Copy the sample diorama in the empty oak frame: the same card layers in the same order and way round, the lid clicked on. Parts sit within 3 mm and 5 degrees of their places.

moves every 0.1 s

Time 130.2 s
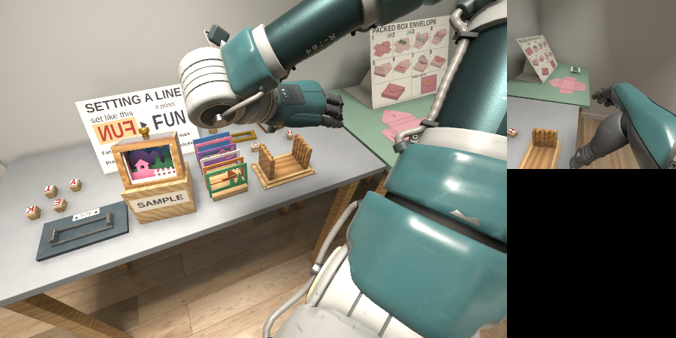C546 R523562346525582551594466509096t515488623i521606624m504606625r487607622l472604602e556493310

R500499498
hold
Ri501500500r500489501l500498501
Ri502500500m501500500r500458494l502476507
Ri502500500m502500500r502437467l506446496
Rm502500500r503449447l507439468
Rr502476456l505461455
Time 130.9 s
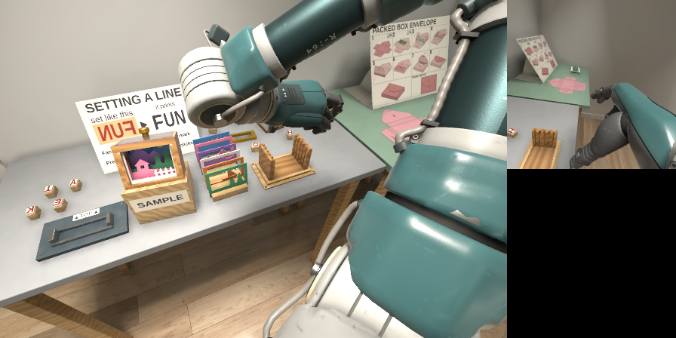C546 R523562346525582551594466509096t515488623i523605624m506606625r489543591l477550598e557493310

Rl501489465
Rr500500496l500501484
Rr500500498l500501494
R500499499r500501496l501500497
R500495499e501497501
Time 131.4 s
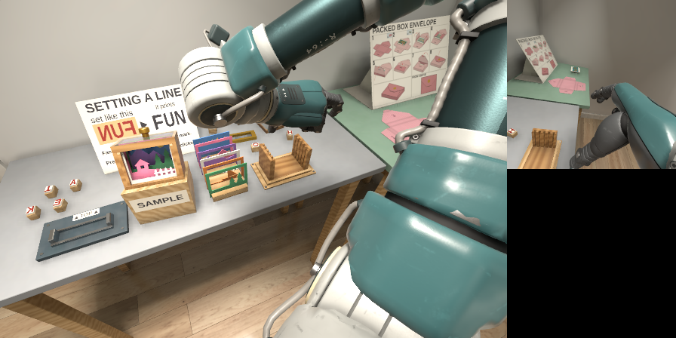C546 R523562346525582551594466509096t515488623i523606624m506606625r490539568l478539561e557493310

R500490498r500500498e501491501
R500485498r500500499e501486501
R500481498e501482501
R500477499e502479500
R500473498e503478498
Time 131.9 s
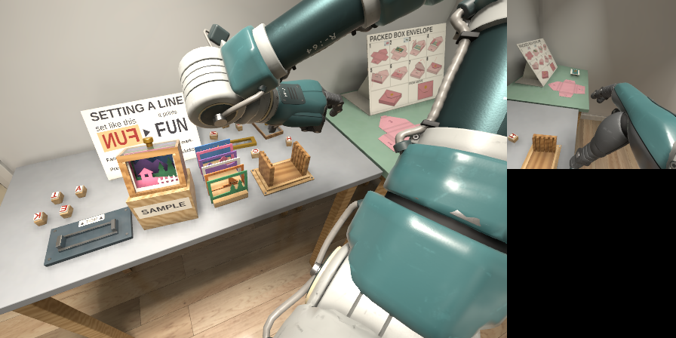C546 R523562346525582551594466509096t515488623i523606624m506606625r490540566l479539560e557493310

R500472498e504478497
R500475498e502479499
R499478499e501479501
R499478499e501480501
R500477499e502480500
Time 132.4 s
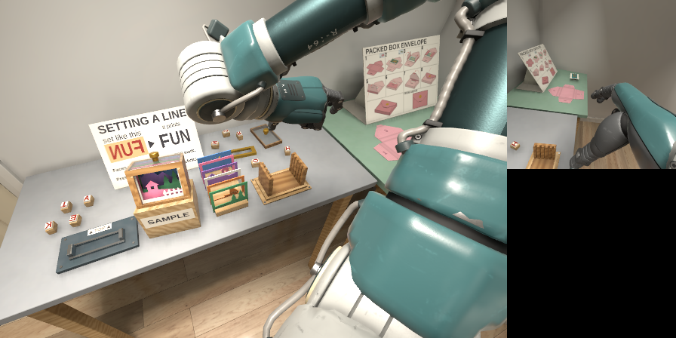C546 R523561346525582551594466509096t515488623i523606624m506606625r490540566l479539560e557492309

R500478498e502480500
R500478498e502480500
R500479498e502480501
R500477498e502479500
R500478498e501479501
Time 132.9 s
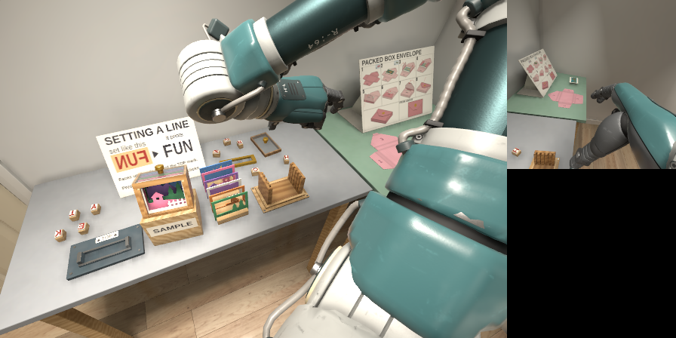C546 R523561346525582551594466509096t515488623i523606624m506606625r490540566l479539560e557492309

R500477498e502479501
R500477498e502479501
R500477498e502479500
R500479498e501479501
R500477498e501479500
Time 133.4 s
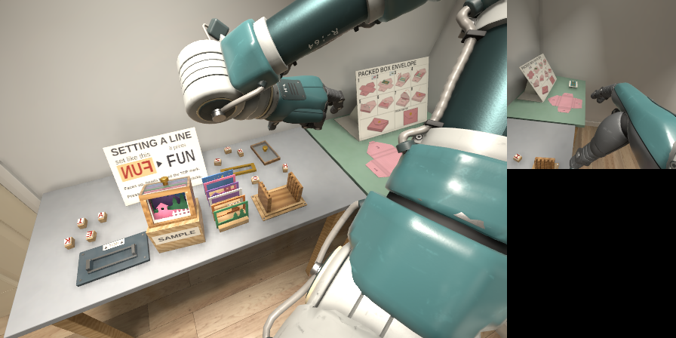C546 R523561346525582551594466509096t515488623i523606624m506606625r490540566l479539560e557492309

R500477498e502479500
R500478498e502480501
R500478498e502480501
R500478499e501479501
R500477498e501479501
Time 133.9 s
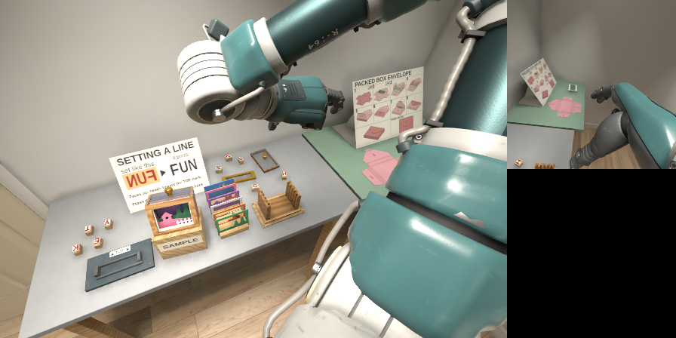C546 R523561346525582551594466509096t515488623i523606624m506606625r490540566l479539560e557492309

R500478498e501479501
R499480498e501480502
R500484498e499481504
R500489498e500487503
R500494498
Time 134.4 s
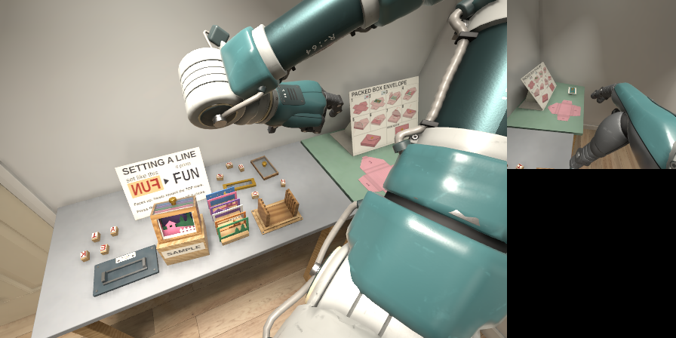C546 R523563346525582551594466509096t515488623i523606624m506606625r490540566l479539560e556493310

hold
hold
hold
hold
hold
B498495500
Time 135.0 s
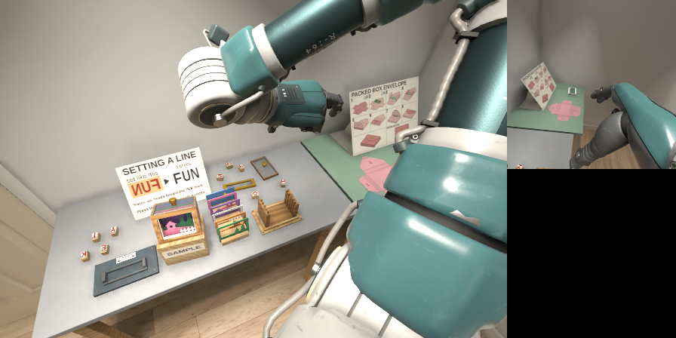C546 R523562346525582551594466509096t515488623i523606624m506606625r490540566l479539560e556493310

B496488500
B493479500
B490471499
B488464499
B486459499
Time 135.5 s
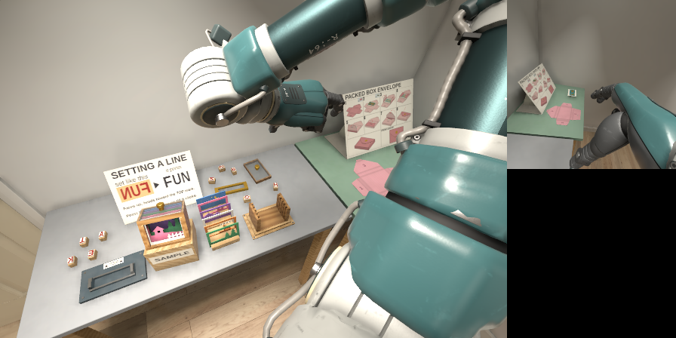C546 R524562346525582551594466509096t515488623i523606624m506606625r490540566l479539560e560493311

B485455499
B484453499
B484452499
B484452500
B484453500
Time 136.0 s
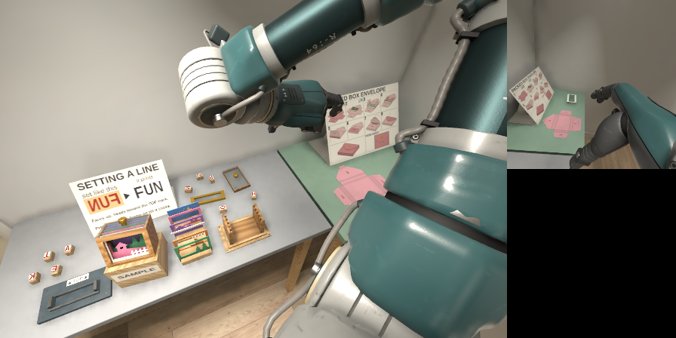C546 R523562346525582551594466509096t515488623i523606624m506606625r490540566l479539560e556493310

B485457499
B487462499
B489468499
B492475500
B494483500
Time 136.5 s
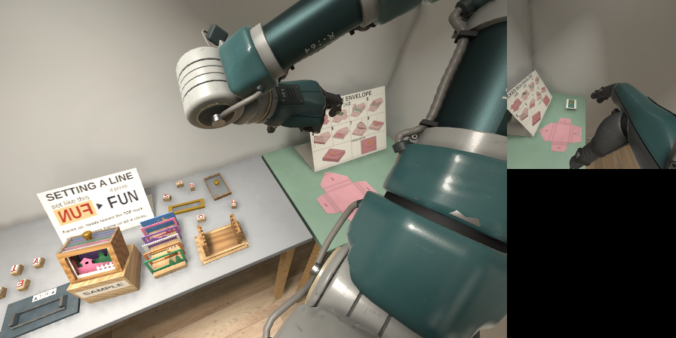C546 R523562345524582551594466509096t515488623i523606624m506606625r490540566l479539560e555492309

B497491500
hold
hold
hold
hold
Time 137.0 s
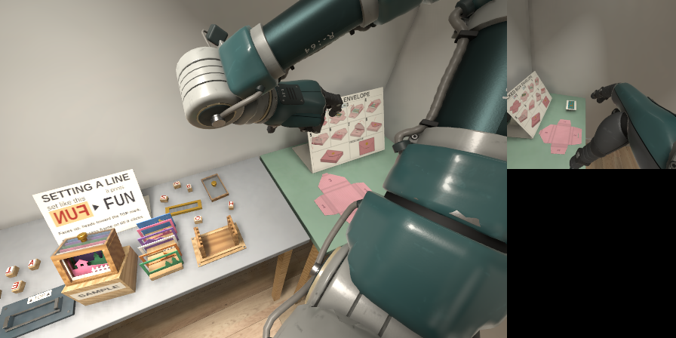C546 R523562346525582551594466509096t515488623i523606624m506606625r490540566l479539560e556492310

hold
hold
hold
hold
hold
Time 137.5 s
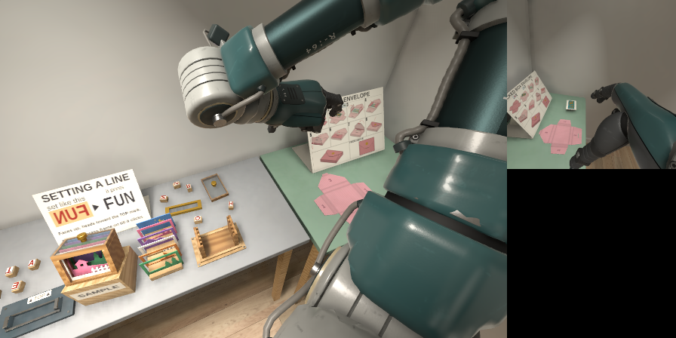C546 R523562346525582551594466509096t515488623i523606624m506606625r490540566l479539560e556493310

R500501498500500501500
R500505497499501503500
R499510496497502507500e507505502
R498516495495504510500e509506502
R496521493494505514500e511508502
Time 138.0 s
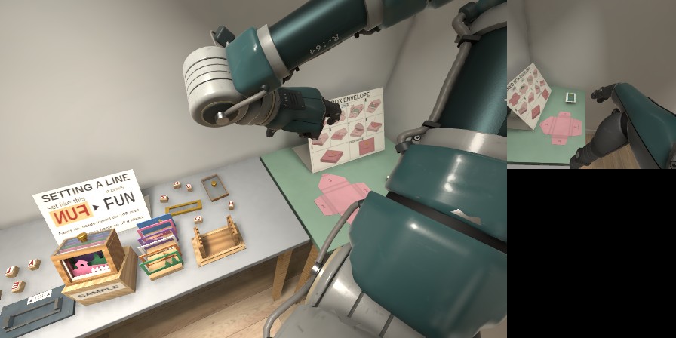C546 R522567345519586547596475508096t515488623i523606624m506606625r490540566l479539560e558494310

R493525491493506517500e514511503
R490528488491508520500e516514504
R486531485489511523500e518517505
R480532483488513527500e520519505
R474531481488515530500e521521505
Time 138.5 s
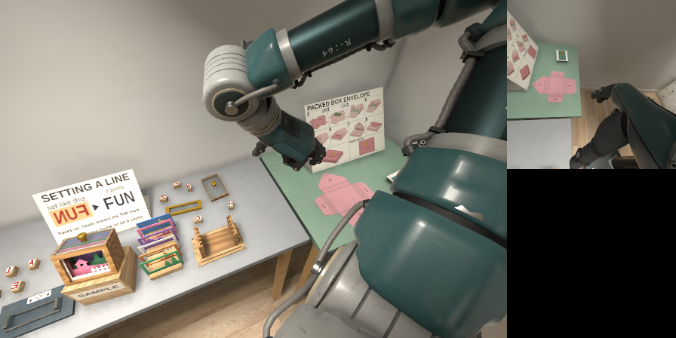C546 R515582339491594531599513492096t515488623i523606624m506606625r490540566l479539560e565500313

R468529478486518531500e522523506
R462525476484521533500e522527507
R456519477482524534500e522530507
R450511479480528535500e522532507
R446503482478531536500e520535507
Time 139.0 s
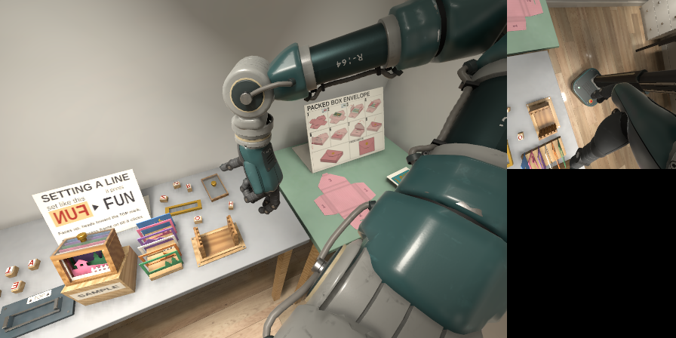C546 R493594328447582519565554447096t515488623i523606624m506606625r490540566l479539560e574513316

R444495486476533536500e519537507
R444487493474535534500e517539508
R446480501471537533500e514541508
R449476510468538531500e511543509
R455475518466538529500e508543509
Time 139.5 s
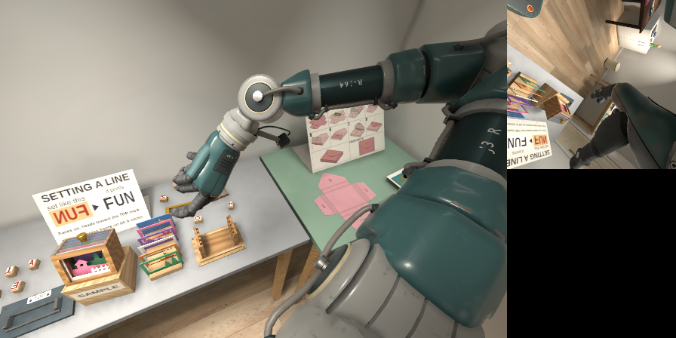C546 R465586327421553531485533407096t515488623i523606624m506606625r490540566l479539560e581532321

R461476525463538527500
R467480532462538525500
R473487536460537522500
R479495538459536519500
R483504538459535516500
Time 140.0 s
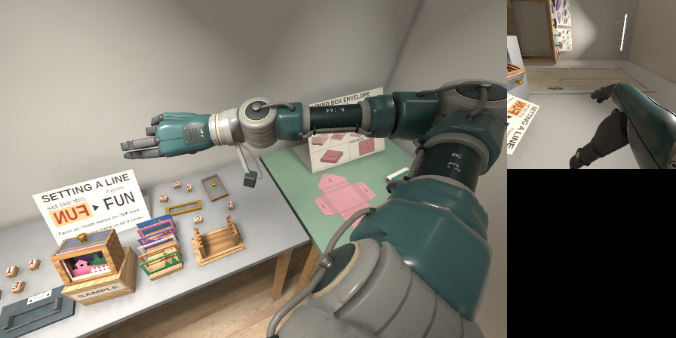C546 R450578345428550549431457442096t515488623i523606624m506606625r490540566l479539560e581552325

R486514535460533513500
R489522530460531511500e484538509
R492529524461529508500e483533508
R494534517463527505500e481527508
R496539509466525502500e482525507
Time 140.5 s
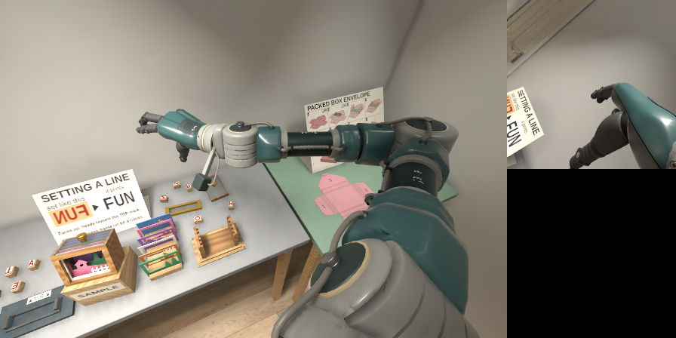C546 R446591360443572540431432525096t515488623i523606624m506606625r490540566l479539560e573570330

R497540502468523500500e481523506
R498541496471521498500e482522505
R498538491474518497500e482519504
R499535487477516496500e483516504
R500531485479514495500e484514503
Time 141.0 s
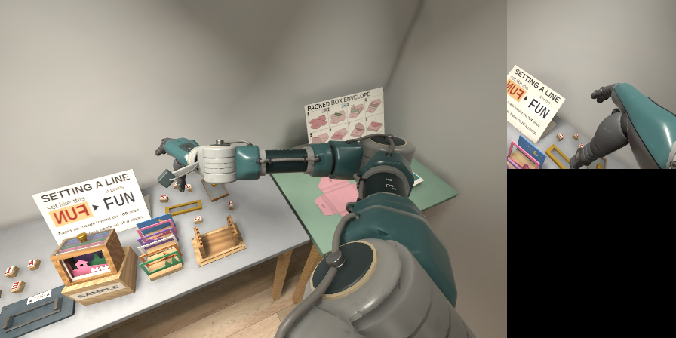C546 R446612358456588517448460576096t515488623i523606624m506606625r490540566l479539560e563581332

R501528484482512494500e485511503
R501523484485510494500e487508503
R501518486488508495500e489506502
R501514488491506495500e491504502
R501510490494504496500
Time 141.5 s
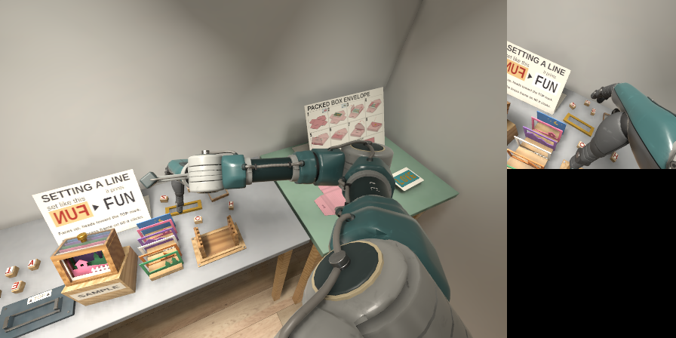C546 R447624351466594500461486591096t515488623i523606624m506606625r490540566l479539560e556586334

R500506493496502498500
R500503495498501499500
hold
R500499498
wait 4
R500499497
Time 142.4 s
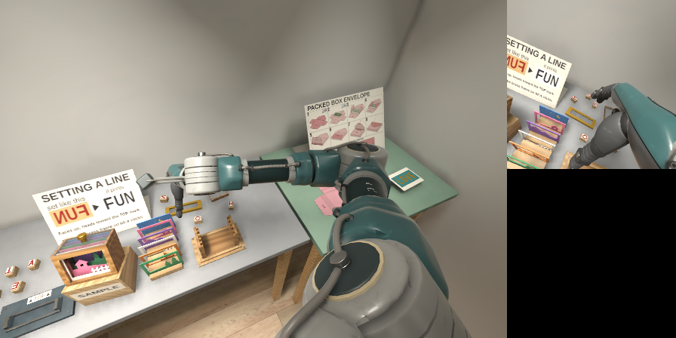C546 R447626349468595497462490592096t515488623i523606624m506606625r490540566l479539560e555587334

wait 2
R500499498
hold
R499501499t500503501i500494501m500497500
R495507504t500508501i500488501m500491500
R491515508t500512501i500486501m500488500
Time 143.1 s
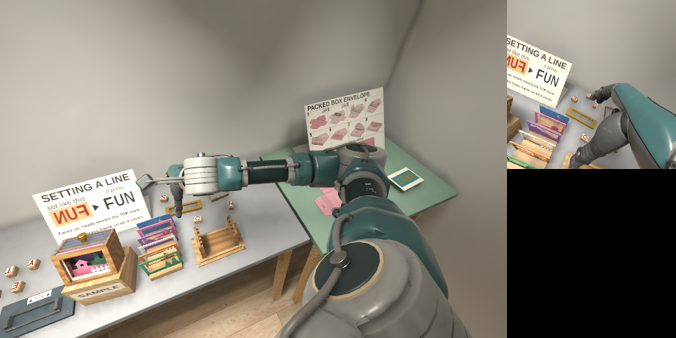C546 R446627350468595497462490592095t515491624i523599625m506603625r490540566l479539560e554587334

R488519510t500512500i501488500m500488500
R488521510500500501500t500511500i501489500m500488500
R488521511t500512500i500489500m500488500
R489522510t500514500i500488500m500488500
R490521510t500512500i500488500m500488500
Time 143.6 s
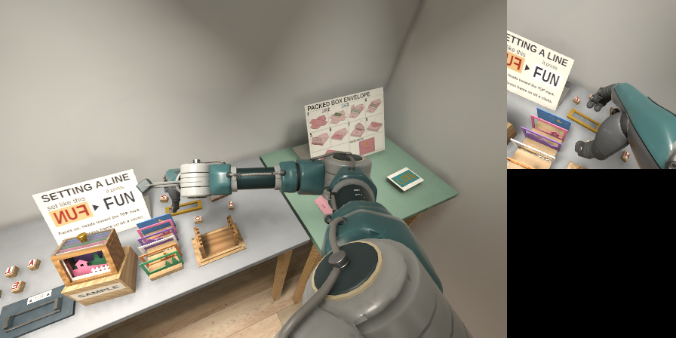C546 R440638356467594496462490592056t515511624i524580626m506583625r490540566l479539560e549593333

R490522509t500511500i500488500m500488500
R490522509501499501500t500510500i500487500m500488500
R490523508t500509500i500487500m500488500
R491523508t500510500i500494500m500488500
R491523508t500510500i500495500m500495500e488508498
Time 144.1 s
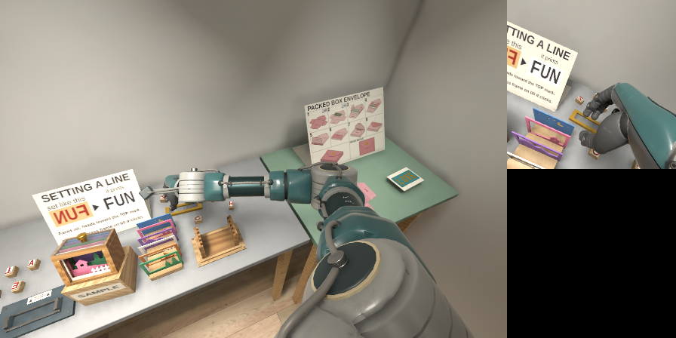C546 R435650361466594496461490592022t515526624i524561626m506564626r490540566l479539560e543599331

R492521507t500503500m500498500
R493516505t500506498i499494498m500496498r500501499l500500499
R497509502t500502500i500500499m500497500r500501500
Rt500506499i499498499m500497499
Rt501512497i499496499m500496498r500500498l500501498
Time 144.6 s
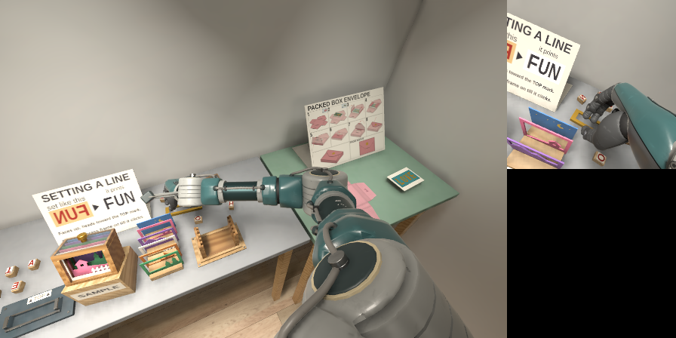C546 R432657364466594497461489592010t515534624i524558625m506559625r490541566l479539559e540602330

Rt500500501i500501501m500500501r500499500l500500501
R497501498t500502500i500501500m500498500l501500500
R488505493t499494502i501504501m500502501r500500501l500500501
R477510488499500500500
R470514485m500502501
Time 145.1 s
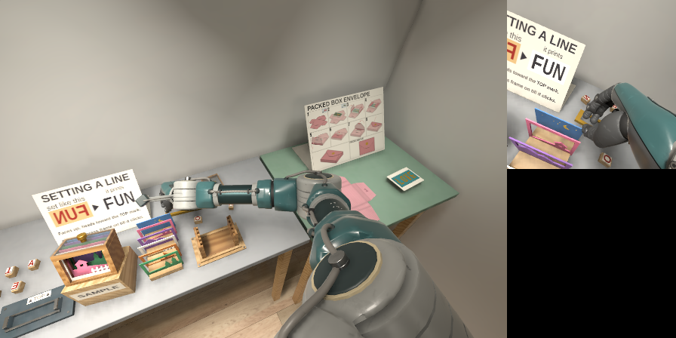C546 R427659362466594496461490592008t515536624i524559625m506558625r490540566l478539559e535605329

R470515485t500503500i500498500m500497500
R478515489t500505500i500496500m500496500
R486514494t500505500i500495500m500495500
R493513497t500504500i500495500m500496500e489503497
R496511497500500500500t500504500i500495500m500495500
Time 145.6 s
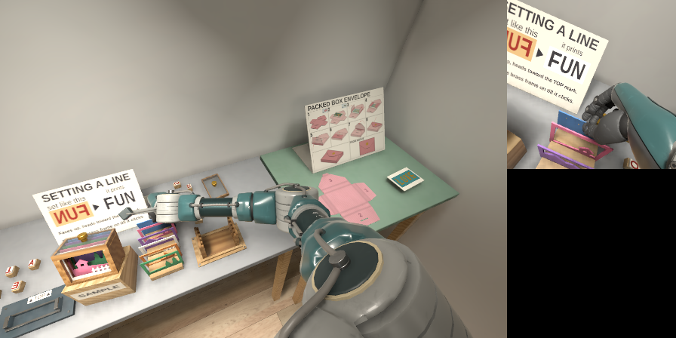C546 R418668358466594496461490592000t515539625i524554625m506554625r490540566l478539559e525610325

R498506498t500503499i500499499m500499499
Rt501508497i499498498m500498498r500500498l501500498
Rt501510496i499498498r500500497
Ri499496499m500496499l501501497
R500497498r500500497
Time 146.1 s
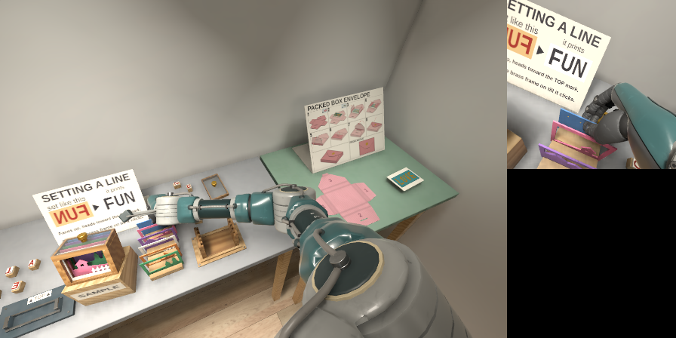C546 R417669358467594496461491592000t515541624i524554625m506554625r490540563l479540557e524610325

R500485499t501507498r500500497l501500498
R500471499m499496498l500500498
R500459499r500500497l500500498
R502454498
R505452499t501509497r500501497l500501498e508482514
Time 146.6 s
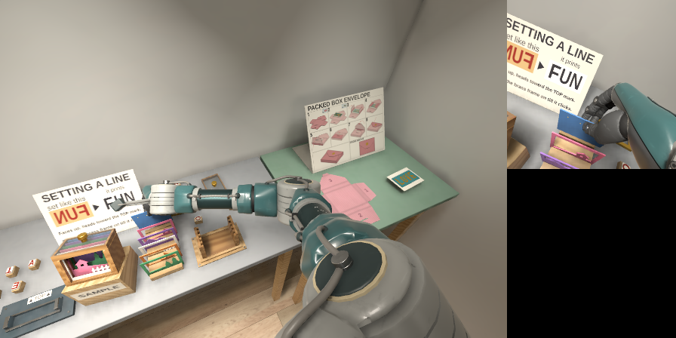C546 R417654357466594496462490592000t515540624i524554625m506553625r490540559l479540554e526606328

R512456498500500501500e514481513
R528467497499500502500
R544479496498500503500r500501498l500501498
R555490495498500503500
R558496495498500504500
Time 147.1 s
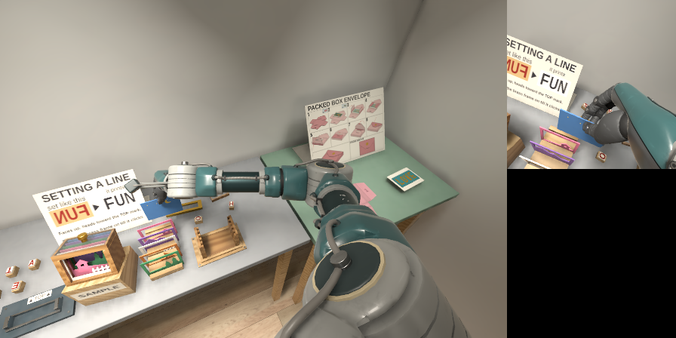C546 R434639356463593495462490592000t515540624i524554625m506553625r490541556l478542551e545597332

R558500495498500504500r499502499
R557501495498500504500
R553502495e550458493
R548504495499499501500e539456494
R538504496
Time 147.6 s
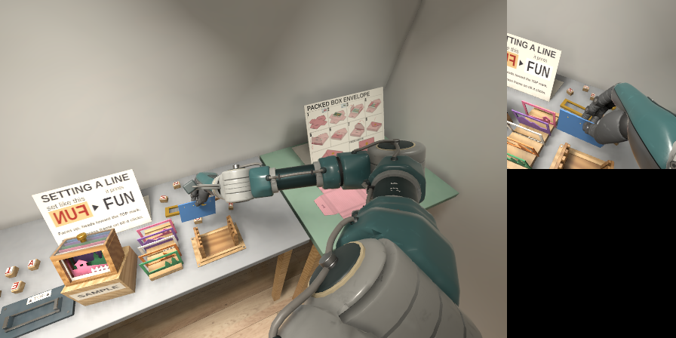C546 R461640354458590492463490592000t515540624i524554625m506553625r490543556l478542551e571579329

R528504496
R514502497
hold
hold
hold
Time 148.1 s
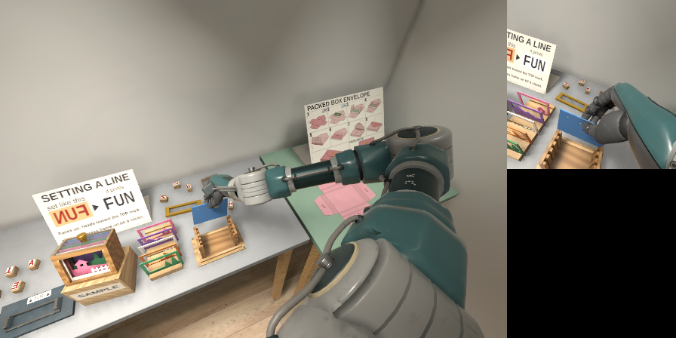C546 R468641354458590492462491592000t515540624i524554625m506553625r490543556l478542551e575572327

R501505500499500500500
R502510501498500500500
R501513500
R500511500
R501510499
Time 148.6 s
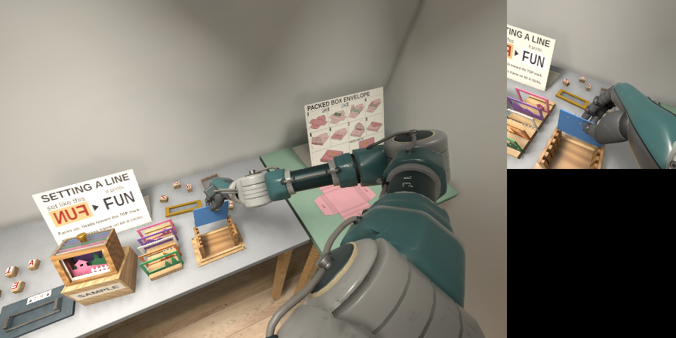C546 R469646354458590490462493592000t515540624i524554625m506553625r490543556l478542551e575574327

R502509500
R499508498501501497500
R495506496503501494500
R493506496503500493500
R494506496503500494500
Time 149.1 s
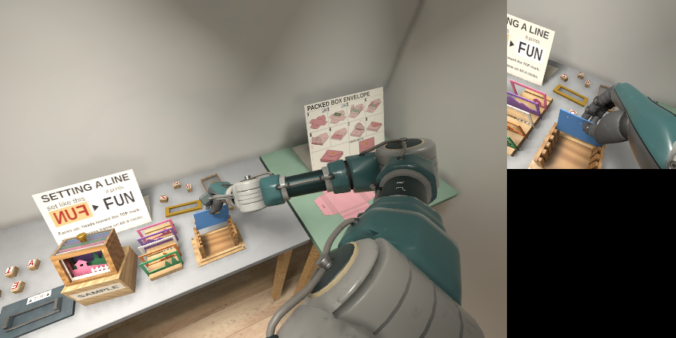C546 R468650354464593492462493592000t515540624i524554625m506553625r490543556l478542551e572579327

R497504497
hold
hold
R500512498
R500525498501499500500t501506498m500497499
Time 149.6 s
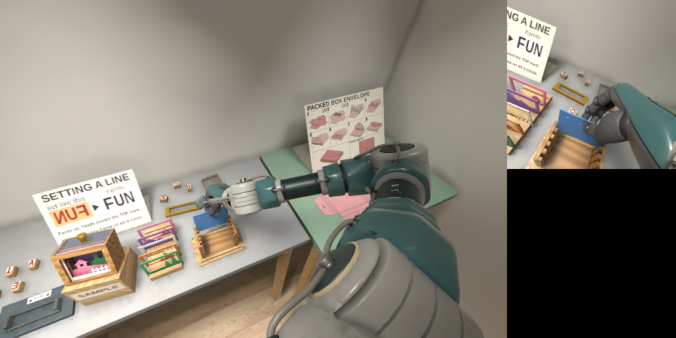C546 R467652354466594494462492592000t515540624i524554625m506553625r490543556l478542551e571582327

R500532497t500502500i500499500m500499500
R500528498501500500500t500499500i500501500m500501500
R500522498t500499500i500501500m500501500
R500515498t500498500i500502500m500502500
R500508498t500498500i500503500m500503500
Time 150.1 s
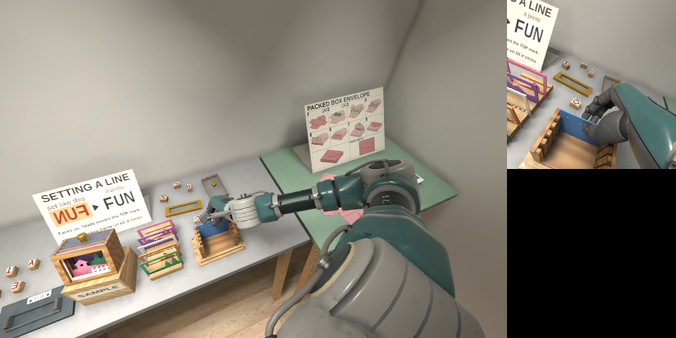C546 R467666353466594495461492592002t515538625i524555626m506555626r490543556l478542551e569591325

hold
Rt500498500r500499502l500500502
Rr500498506l501498505
R500497499r500498504l501497505
R500488499r501497504l501498505
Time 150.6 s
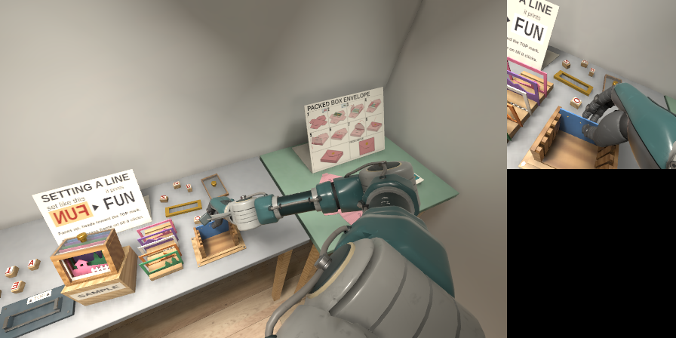C546 R467667353466594495461492592007t514536625i524558626m506557626r490541560l478540555e568591325

R498479499t501498500i500502500m500502500r500499505l500500503
R490477498l500500503
R480481496501500499500
R465490494r500500502e476517505
R455499493501499499500r500500501e465527504
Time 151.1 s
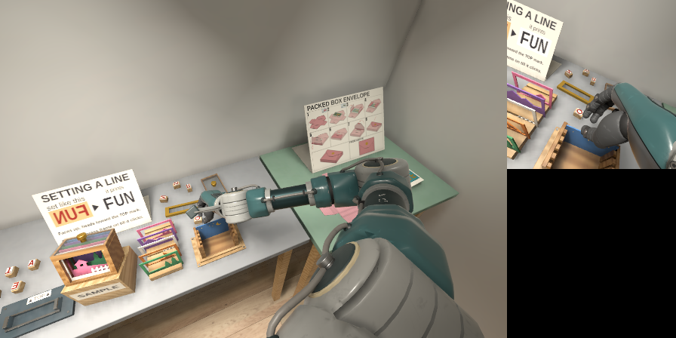C546 R459658353467594495462491592011t515534625i524560626m506559626r490540565l478539559e564592327

R451503493502499500500e460530502
R454503493
R464502494502500500500
R475501495
R487500497
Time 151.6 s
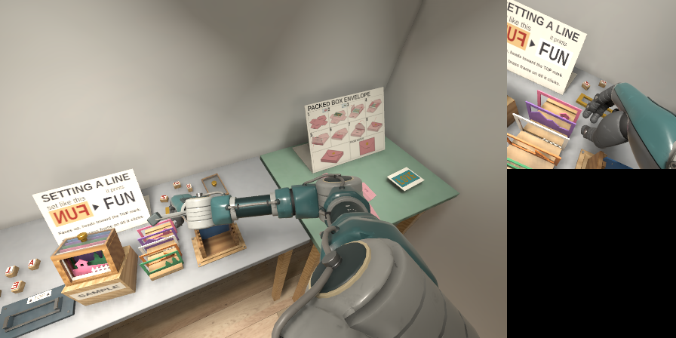C546 R439660350468595497461489591011t515534625i524560626m506559626r490540566l478539559e547604327

R495499499500500500500
hold
hold
R491502494
R480505488
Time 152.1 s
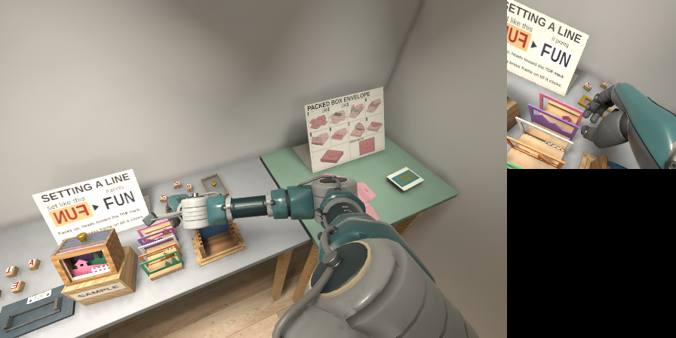C546 R437660350468595497461489591011t515534625i524560626m506559626r490540566l478539559e544605326

R471508484500501500500
R470509485500501499500t500504500i500496500m500497500
R476510488t500506500i500494500m500495500
R485511492500500500500i500494500m500495500e484506496
R492511496t500506500i499494500m500494500
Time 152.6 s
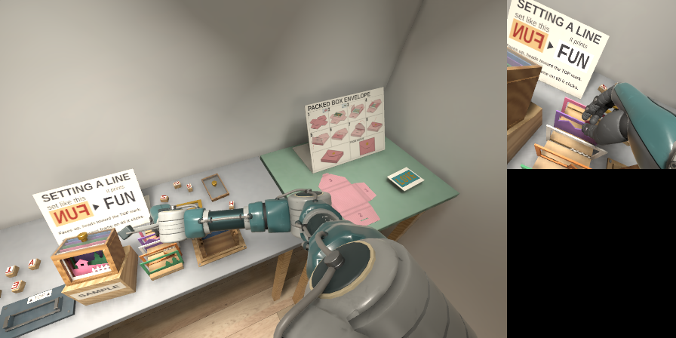C546 R424666344468595497461490592001t515539625i524555626m506555626r490540566l478539559e532612323

R496510498t500503499i499497499m500498499
R498506498t500507497i499496498m500497498r500501499l501500499
Rt501510496i499496498m500496498r500500497l501500497
hold
R500502498r500500497
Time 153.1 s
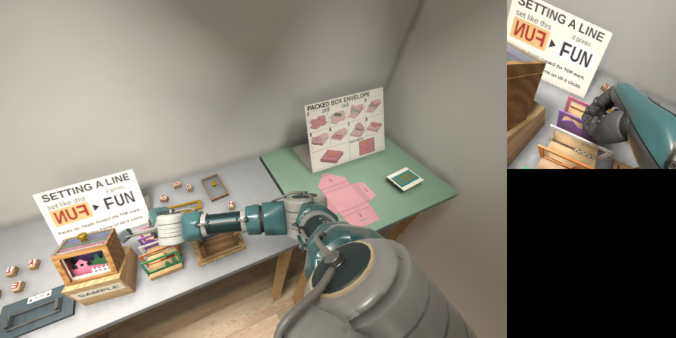C546 R423668344468595497462490592000t515540624i524553626m506553625r490540563l479539557e530613322

R500500498i499495498r500500497l501501498
R500489498
R500476498m500497498r500500497l500500498
R500462499l500500498
R501456498r500501497l500500498e503484513
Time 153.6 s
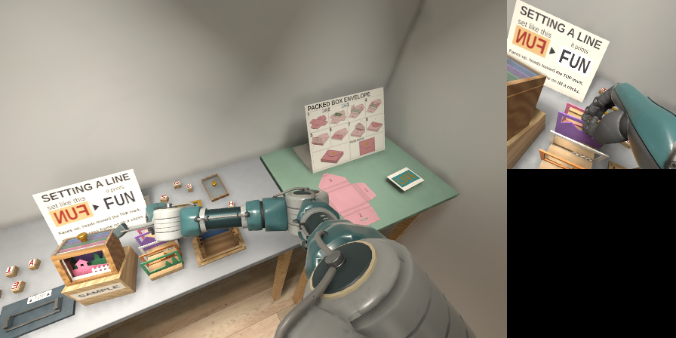C546 R423659344468595497462490592000t515540624i524553625m507553625r490540560l479540554e532611324

R504454499e504482514
R508456500r500501498l500501498e508482513
R522464502499500501500e523482511
R537475504e540479509
R550487506499500502500r500501499l500501499
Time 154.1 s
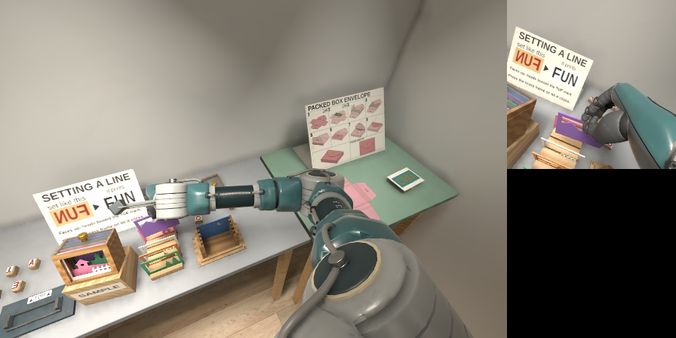C546 R432640345467594496462490592000t515540624i524553625m507554625r490541557l478541551e541602330

R554495507499499502500
R555500507498499502500
R553501507499500502500r499502499
R550502507499500502500
R546503506
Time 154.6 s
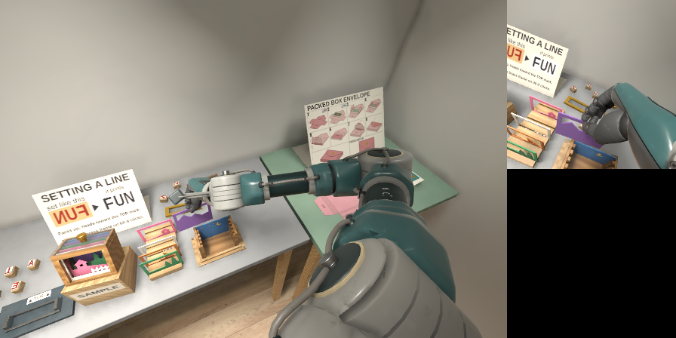C546 R458639349463593495462490592000t515540624i524553625m507554625r490543556l478542551e568584329

R537504504
R527504503
R514503501
hold
hold
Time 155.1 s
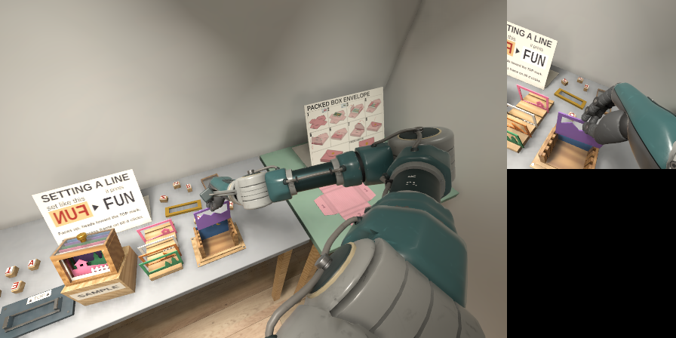C546 R470641351463593494461491592000t515540624i524553625m507554625r490543556l478542551e576572327

hold
R501500499500503503500
R502502499499505506500
R502504499499505506500
R501506499500504504500
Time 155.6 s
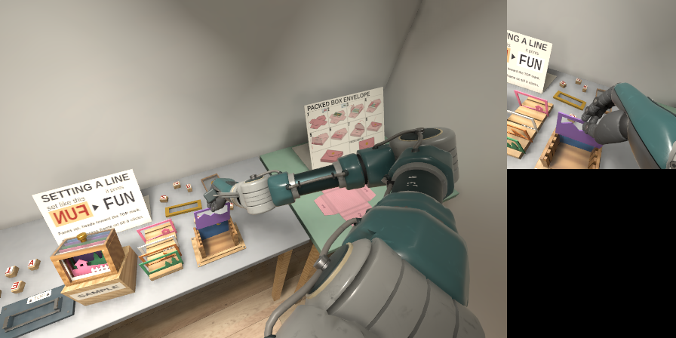C546 R470642351457590495467489594000t515540624i524553625m507554625r490543556l478542551e577572326

R500509499500502502500
R500511499
R501510499
R501509499
R499508498502500497500
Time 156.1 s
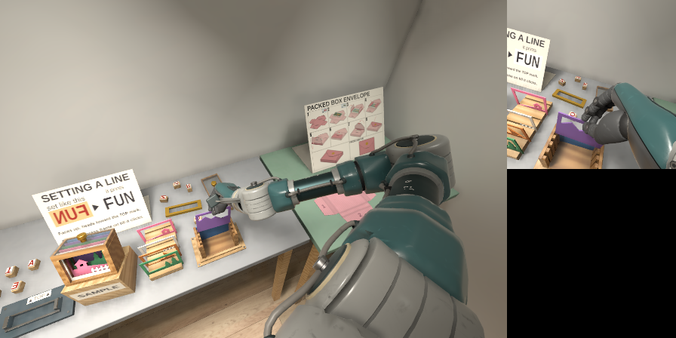C546 R471647351456590496468489594000t515540624i524553625m507554625r490543556l478542551e576575326

R495507497503500494500
R493506496503500493500e490512503
R493506496502500494500
R496503497502500496500
R499501497
